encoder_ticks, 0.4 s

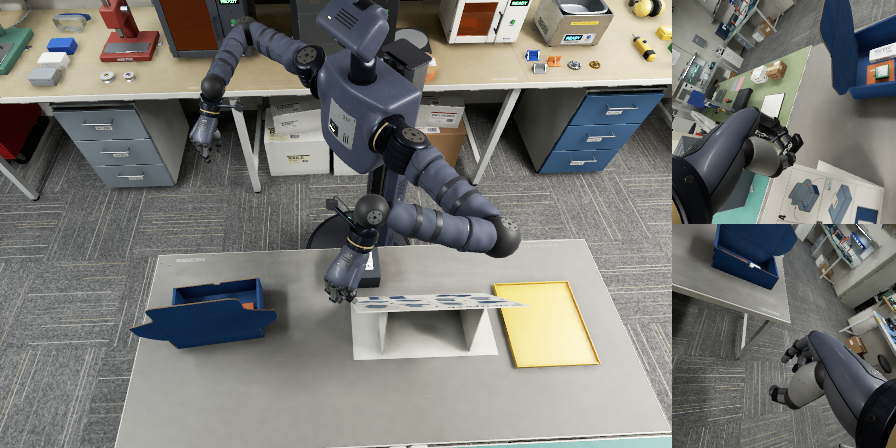R joints 70 83 -73 128 75 -54 19, 447 -281 184, 0 0 -100, 87 50 0, 25, tips 15 19 124, 15 75 126, 6 44 74, -10 40 66, -21 39 60. L joints 107 91 -84 129 70 -89 46, 419 417 306, -3 14 -99, -97 -24 0, 14, tips 16 -33 124, 22 -64 126, 4 -60 125, -10 -43 56, -22 -42 51. Torso joints 699. Base. Camera 668 736 1186, -32 -45 -83, -81 58 0
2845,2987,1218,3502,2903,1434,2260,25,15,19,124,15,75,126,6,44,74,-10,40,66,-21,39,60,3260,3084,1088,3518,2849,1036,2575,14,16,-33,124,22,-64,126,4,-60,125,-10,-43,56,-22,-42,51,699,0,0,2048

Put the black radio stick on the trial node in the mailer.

2843,2987,1216,3501,2901,1436,2259,25,16,19,124,15,75,126,6,44,73,-10,40,66,-22,39,59,3223,2832,997,3478,2748,1098,2648,0,19,-62,111,21,-47,120,5,-45,118,-10,-44,56,-21,-41,51,700,0,0,2048
